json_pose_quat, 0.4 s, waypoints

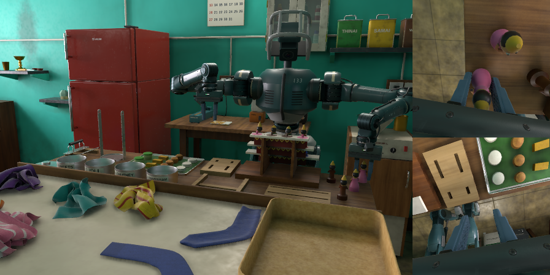R 344 -293 212, 0 0 -100, -1 -100 0, 42. L 418 352 38, 1 0 -100, -18 -98 0, 34. Base. Camera 1822 228 475, -92 -33 -22, -34 94 1
{"right": {"position": [0.344, -0.293, 0.212], "rotation": [0.001, -1.000, 0.003, -0.001], "gripper": 0.042}, "left": {"position": [0.418, 0.352, 0.038], "rotation": [0.001, -0.996, 0.091, -0.004], "gripper": 0.034}, "base": [0.000, 0.000, 0.000]}

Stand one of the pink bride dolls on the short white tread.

{"right": {"position": [0.344, -0.292, 0.212]}, "left": {"position": [0.442, 0.258, 0.154], "rotation": [0.002, -0.999, 0.052, -0.004], "gripper": 0.000}}
